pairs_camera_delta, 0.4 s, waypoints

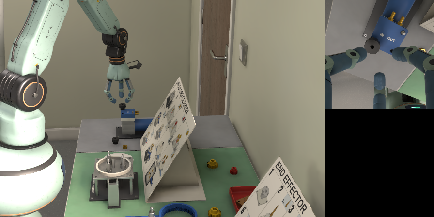R -165 -41 1902, 5 89 45, 0 45 -89, 41, tips 0 -29 146, 24 14 146, -24 14 146. Base. Camera 878, 0 -92 -40

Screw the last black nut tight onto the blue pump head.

position x=-10 y=+25 z=-42 rotation rx=+1.2 ry=-39.4 rz=-27.1 grip=+1 thumb thumb_x=+0 thumb_y=+0 thumb_z=+0 index index_x=+0 index_y=+0 index_z=+0 middle middle_x=+0 middle_y=+0 middle_z=+0 | base forward=+0 left=+0 turn_left=+0.0
